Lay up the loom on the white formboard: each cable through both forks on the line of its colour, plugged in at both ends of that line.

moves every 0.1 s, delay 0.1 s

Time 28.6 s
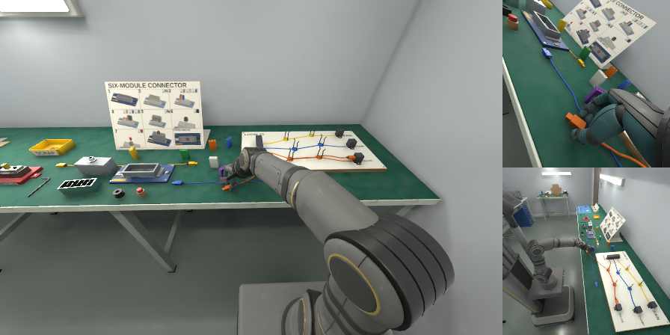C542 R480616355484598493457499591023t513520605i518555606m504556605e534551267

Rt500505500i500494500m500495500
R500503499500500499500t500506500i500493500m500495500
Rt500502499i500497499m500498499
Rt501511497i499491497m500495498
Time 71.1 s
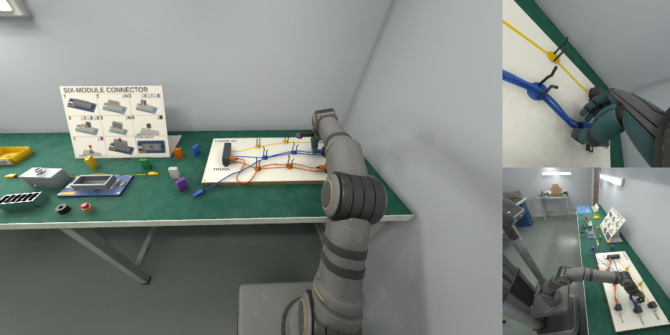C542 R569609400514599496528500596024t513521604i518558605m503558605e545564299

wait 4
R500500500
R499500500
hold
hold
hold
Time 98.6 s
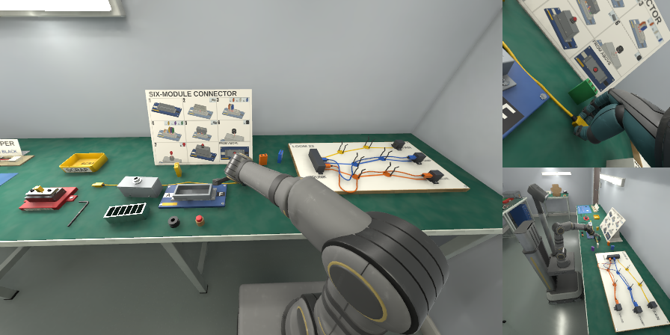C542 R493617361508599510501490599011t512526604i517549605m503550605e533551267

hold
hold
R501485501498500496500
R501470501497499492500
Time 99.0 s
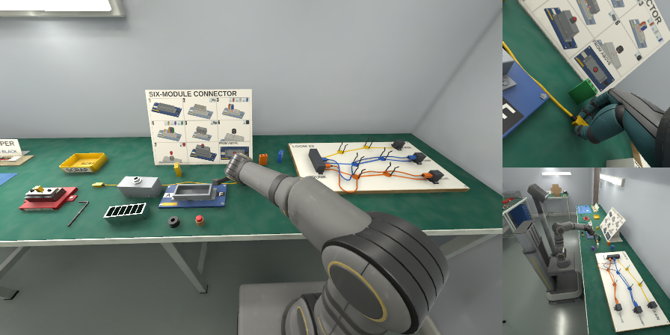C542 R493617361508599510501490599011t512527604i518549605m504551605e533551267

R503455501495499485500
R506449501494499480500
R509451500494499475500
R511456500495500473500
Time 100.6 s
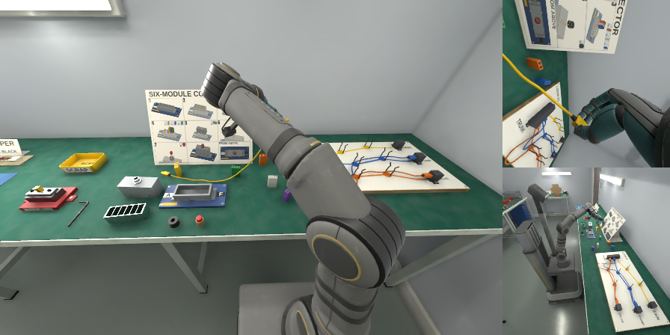C542 R522555360578563501499500600011t512527604i519549605m504551605e531553276

hold
hold
hold
hold
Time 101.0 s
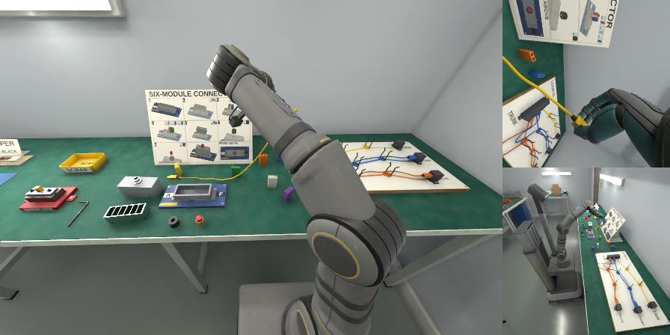C542 R525551360579561501498500600011t512527604i519549605m504551605e531553276

hold
hold
hold
Rt504520493 B501497500
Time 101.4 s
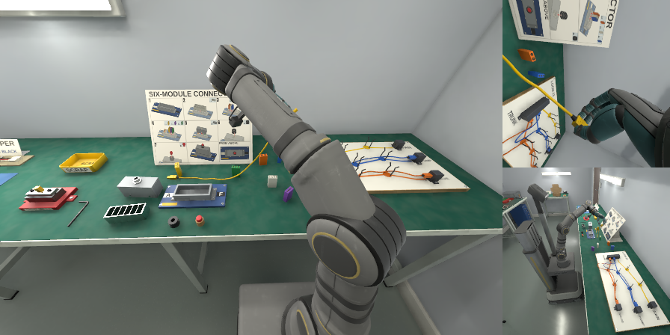C542 R525551360579561501498500600011t512527604i519549605m504551605e531553276

B503489500
B505477500
B508464500
B510454500
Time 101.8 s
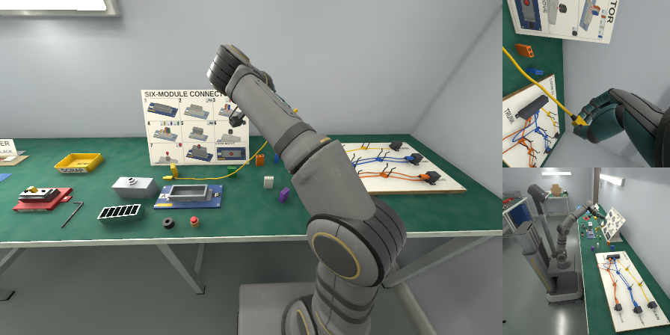C542 R525551360579561501498500600011t513527604i519550605m504550605e530553275

B513445500
B514439500
B515434500
B515431500
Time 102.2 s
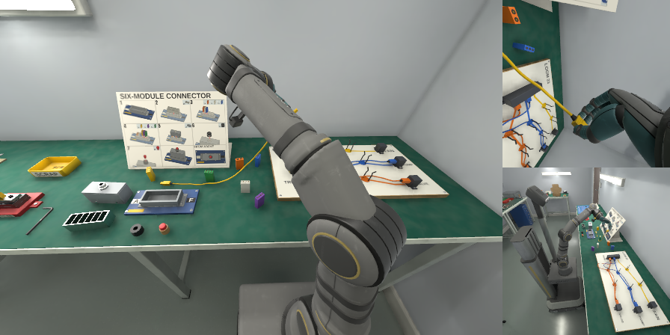C542 R525551360579561501498500600011t513527604i519550605m504550605e528553275

B516431500
B516433499
B515437499
B513443500
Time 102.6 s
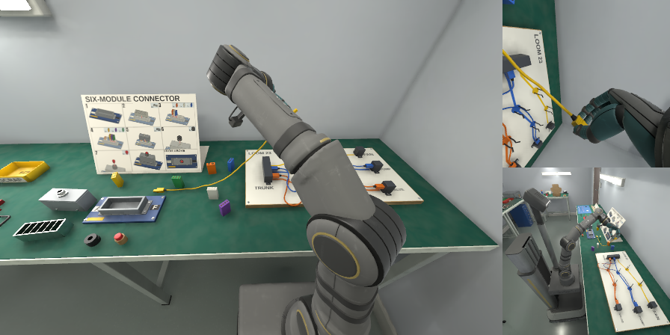C542 R525551360579561501498500600011t513527604i519550605m504550605e528553275

B511452500
B508462500
B506473500
B503485500
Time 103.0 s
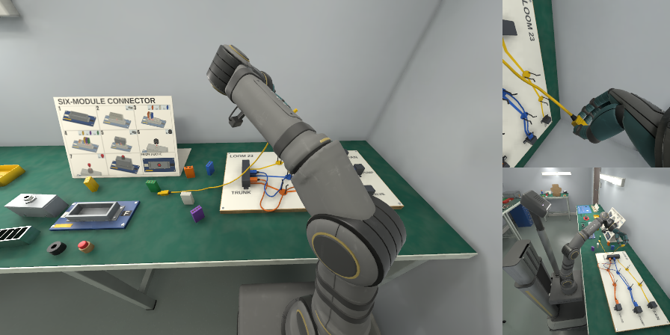C542 R525551360579561501498500600011t513527604i519550605m504550605e529553275

hold
hold
hold
hold
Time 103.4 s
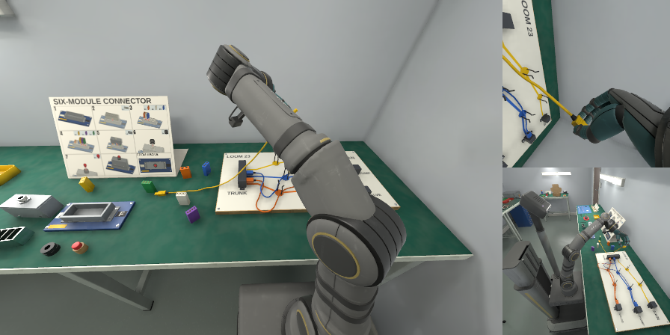C542 R525551360579561501498500600011t513527604i519550605m504550605e531553276

hold
R504499484500499500500t502520492i498486494
R506501469
R502509462500498501500
R494521469500498502500
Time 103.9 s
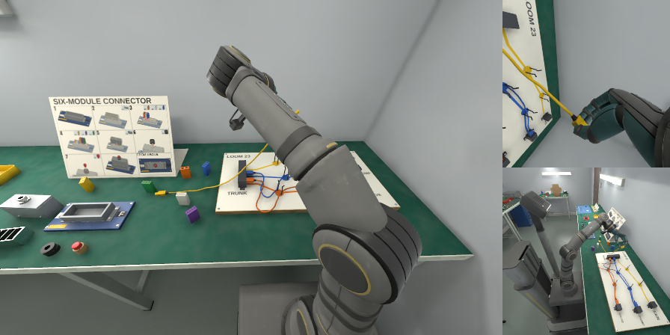C542 R525551355579561502497500600011t512527604i517550605m504550605e532552272

R481535492500497503500
R471546514499496504500
R465555529499495505500
R465561535499493505500
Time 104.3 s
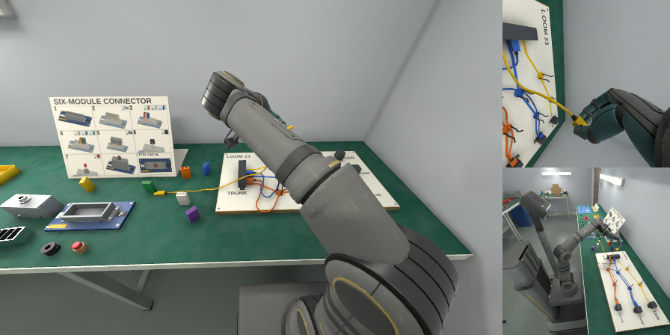C542 R520560353577563504494500600011t512527604i517550605m504550605e533551264

R467566535499488505500
R471568534499483505500
R479568535499477504500
R491565537499473503500
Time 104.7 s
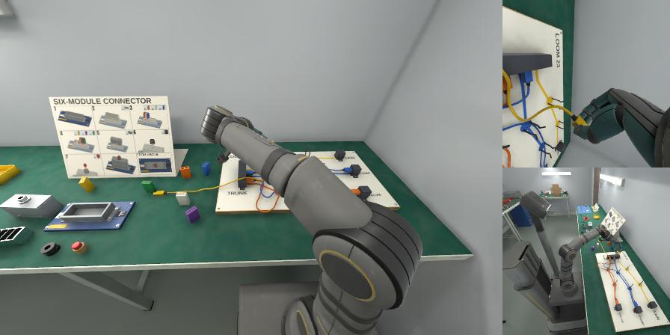C542 R510580363574566513483500598011t512527604i517550605m504550605e532552271

R512552540500472502500t501520493
R532537541500474502500
R545521539500480502500
R550510535500486501500
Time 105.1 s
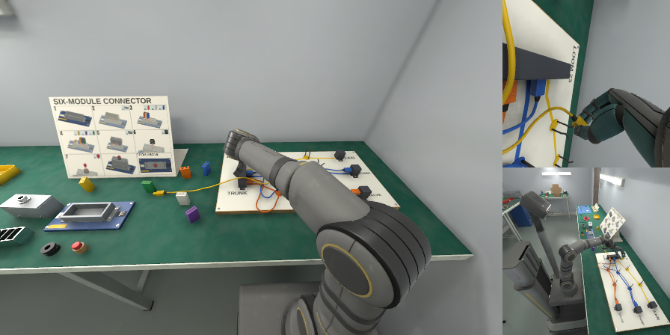C542 R512595376566568531457501590011t511526604i517549605m504550605e533552271

R550504532501490501500
R549501531501493500500
R549500529
R550500528500500500500
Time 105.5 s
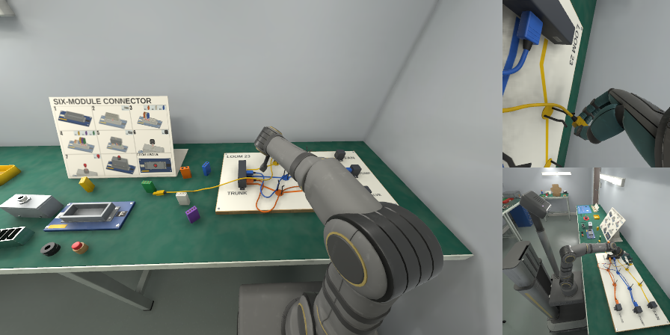C542 R527597385562568538447500585011t511526604i517549605m504550605e535552272

R554500523500507500500
R557500518500514500500
R559500513500519500500
R559500511500521500500
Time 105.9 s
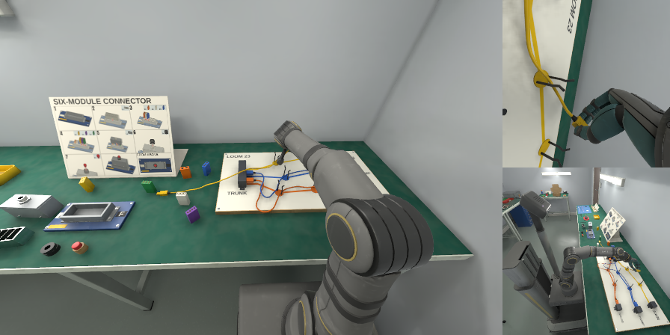C542 R543597392564569534453500588011t511526604i517549605m504550605e537553276

R559500510500519500500
R558499511501515500500
R556500511500512503500
R553501509499511506500
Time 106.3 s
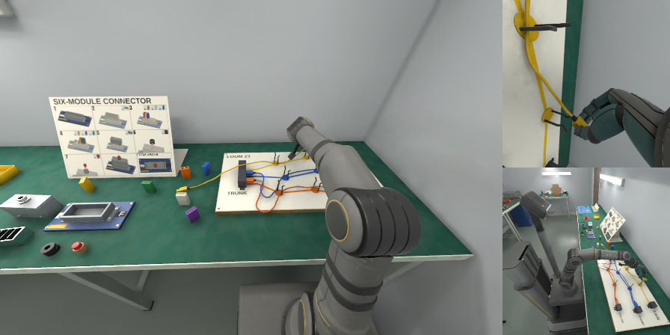C542 R560597395569569521471500596011t511526604i517549605m504550605e539554282

R545502505498512513500
R537503500497515518500
R530504496497517522500
R524504493497518522500
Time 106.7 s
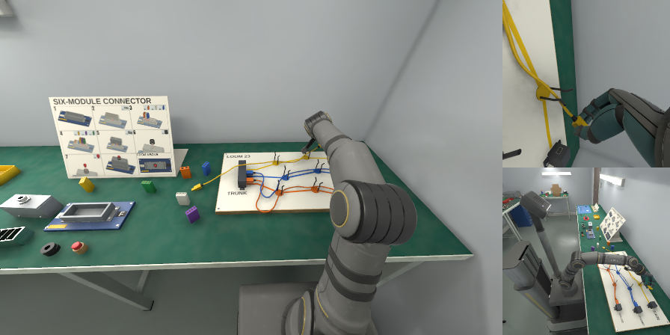C542 R573598396562578511484499599011t511526604i517549605m504550605e543556287

R517503494498513517500
hold
R504501499499503505500
hold
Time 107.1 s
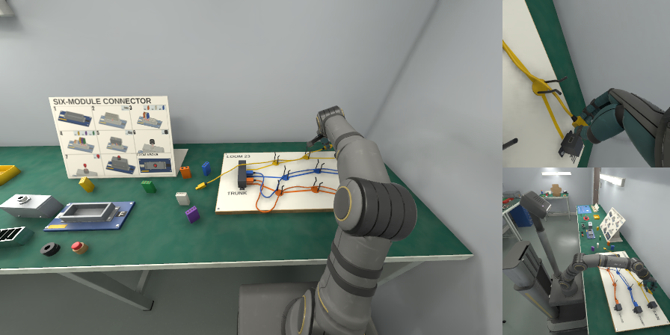C542 R578600394549587502497499600011t511526604i517549605m504550605e546558289

R500500500
hold
R501500500501500501500
R503505500504498504500
R506510499507496507500t504521492i500487495
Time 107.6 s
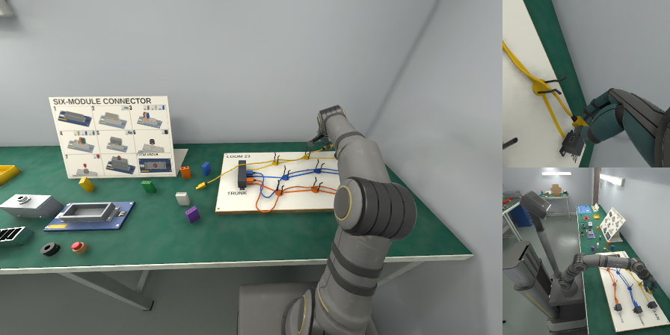C542 R578600393548588501498500600011t511526604i517549605m504550605e547558289

R508514499509495510500
R509516498511494512500
R509517499512493513500
R510517499512494513500
